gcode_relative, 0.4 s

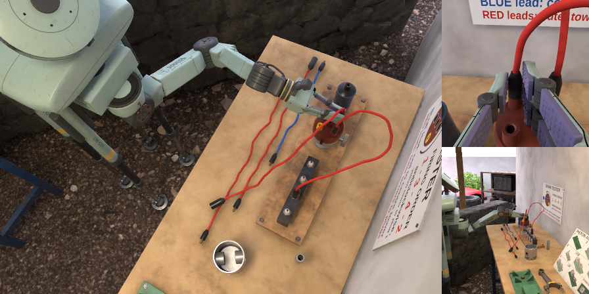R 820 234 176, 96 9 -25, 9 -100 0, 15. Camera 860 -307 1145, -28 28 -92, 87 48 -11

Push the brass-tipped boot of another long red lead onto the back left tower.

G91 G1 X0.0 Y0.1 Z0.0 A0.0 B0.0 C0.0 S30.8
